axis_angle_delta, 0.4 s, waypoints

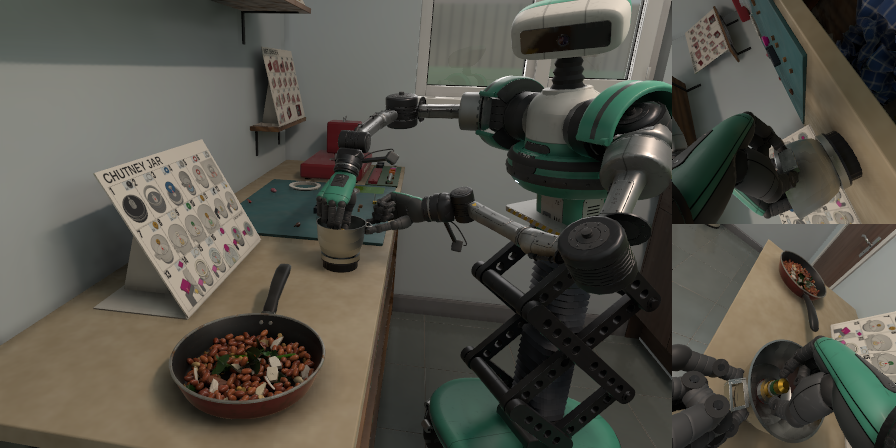R 551 -50 884, 0 -2 -100, 59 81 -2, 15, tips 15 26 124, 15 68 126, 6 44 74, -10 40 66, -21 39 59. L 484 -51 893, 95 3 -31, -3 100 1, 12, tips 15 -28 124, 15 -65 125, 6 -45 62, -10 -43 56, -22 -42 51. Base. Camera 800 934 1244, -22 -92 -32, -97 22 3

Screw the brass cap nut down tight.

right position: 0.1 0.1 0.1; rotation: 0.02 0.02 1.00 43.8; gripper: 1.5; thumb: 0.0 0.0 0.0; index: 0.0 0.0 0.0; middle: 0.0 0.0 0.0; ring: 0.0 0.0 -0.1; little: 0.0 0.0 0.0
left position: 0.0 0.0 0.0; rotation: -0.47 -0.01 0.88 0.1; gripper: 0.0; thumb: 0.5 -3.5 -1.5; index: 0.7 3.5 -1.7; middle: 0.0 0.0 0.0; ring: 0.0 0.1 0.0; little: 0.1 0.1 0.0
base: 0.0 0.0 0.0
